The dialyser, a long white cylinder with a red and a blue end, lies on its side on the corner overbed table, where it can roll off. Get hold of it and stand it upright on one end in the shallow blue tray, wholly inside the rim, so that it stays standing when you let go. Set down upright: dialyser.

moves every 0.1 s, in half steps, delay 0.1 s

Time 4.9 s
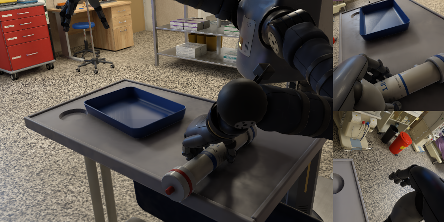C524 R436543506500600500401500490096t515488623i521606624m504606625r487607622l472604602e490519580 L520592403528591531575500434040t515481624i521425626m504428625r488428622l472428609e591574399

Lt499500500i500502500m500505500r500505500l500505500
Lt500493499i500505499m500502499l500501500
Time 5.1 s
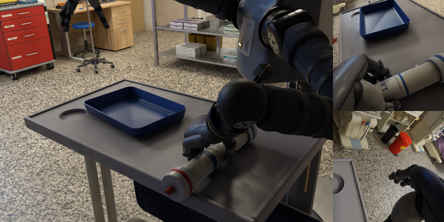C524 R436543506500600500401500490096t515488623i521606624m504606625r487607622l472604602e490519580 L520592403528591531575500434037t515481624i521427626m504430626r488432622l472432609e591574399

Lt502479495i500511497m500504498
Lt503467490i500516496m500506497
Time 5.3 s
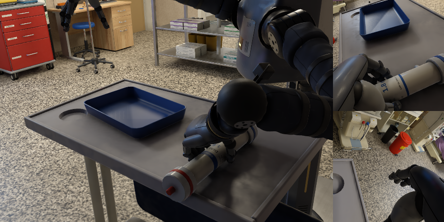C524 R436543506500600500401500490096t515488623i521606624m504606625r487607622l472604602e490519580 L520592403528591531575500434036t515481624i521428626m504430625r488433622l472432609e591574399

Lt503466489i499517495m500508497
Lt503467489i499520495m500510497r500506498l500502500
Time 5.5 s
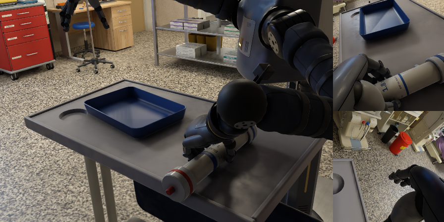C524 R436543506500600500401500490096t515488623i521606624m504606625r487607622l472604602e490519580 L520592403528591531575500434034t515478624i521427625m504430625r488433622l472431609e591574399

hold
hold
